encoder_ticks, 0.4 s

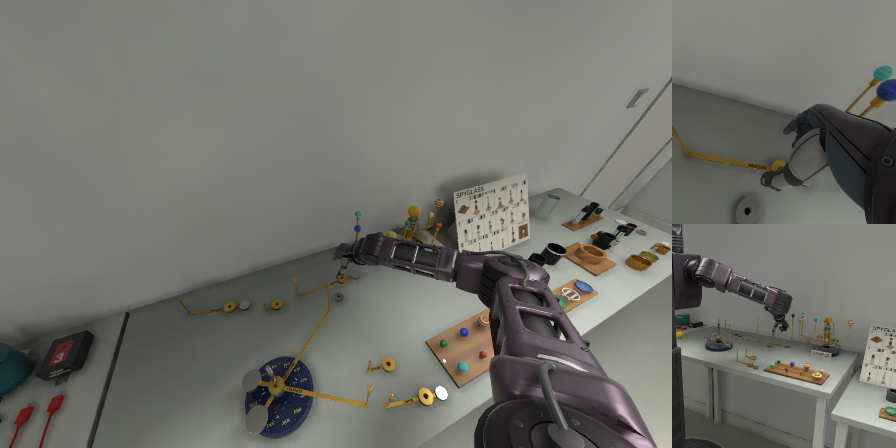R joints 56 56 -75 94 44 -42 73, 568 -218 83, 9 36 -93, 97 -25 0, 40, tips 13 3 104, 13 75 105, 5 37 62, -8 34 56, -18 33 50. Torso joints 703. Base. Camera 130 -35 636, 72 -29 -63, -38 -93 0
2684,2680,1195,3114,2553,1574,2882,40,13,3,104,13,75,105,5,37,62,-8,34,56,-18,33,50,703,0,0,2048

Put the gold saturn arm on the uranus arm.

2608,2655,1233,3080,2410,1543,3045,40,13,3,105,13,75,105,5,37,62,-8,34,56,-17,33,50,703,0,0,2048
